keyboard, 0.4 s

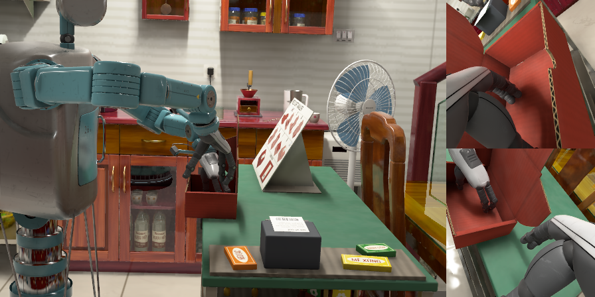R -31 367 1552, -28 96 5, 80 20 56, 96, tips 15 -11 123, 21 105 125, 4 106 125. L -8 494 1789, 11 99 4, -48 2 88, 91, tips 13 8 124, 20 -99 125, 4 -98 125. Base. Camera 510, 1 19 98, 100 -4 0

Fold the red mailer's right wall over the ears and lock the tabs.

R> d16 r9 w19 i12 e31 j12 x1 L> x4
